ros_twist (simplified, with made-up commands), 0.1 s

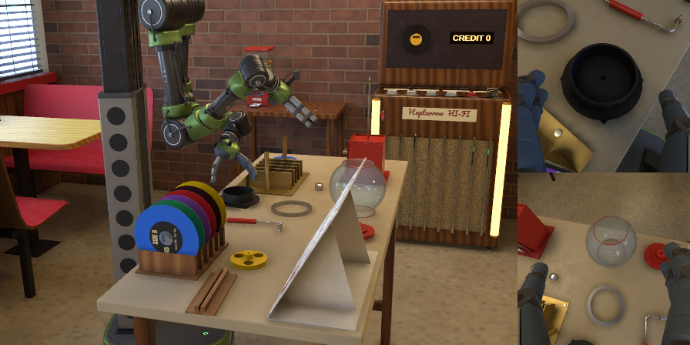R 522 -297 312, 74 4 -67, 5 -100 0, 126, tips 0 -75 145, 12 75 146, -12 74 146. L 278 -153 73, 24 -71 -66, -95 -32 0, 126, tips 0 75 145, 12 -73 146, -12 -73 147. Base. Camera 420 -2177 690, -3 96 -28, 100 2 -2

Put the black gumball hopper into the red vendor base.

right_twist: {linear: {x: 0.000, y: 0.000, z: 0.000}, angular: {x: 0.00, y: 0.00, z: 0.00}}
right_gripper: {position: 0.126}
right_thumb: {thumb_x: 0.000, thumb_y: 0.000, thumb_z: 0.000}
right_index: {index_x: 0.000, index_y: 0.000, index_z: 0.000}
right_middle: {middle_x: 0.000, middle_y: 0.000, middle_z: 0.000}
left_twist: {linear: {x: 0.025, y: -0.067, z: -0.067}, angular: {x: 0.00, y: 0.00, z: 0.00}}
left_gripper: {position: 0.126}
left_thumb: {thumb_x: 0.000, thumb_y: 0.000, thumb_z: 0.000}
left_index: {index_x: 0.000, index_y: 0.000, index_z: 0.000}
left_middle: {middle_x: 0.000, middle_y: 0.000, middle_z: 0.000}
cmd_vel: {linear: {x: 0.000, y: 0.000}, angular: {z: 0.00}}
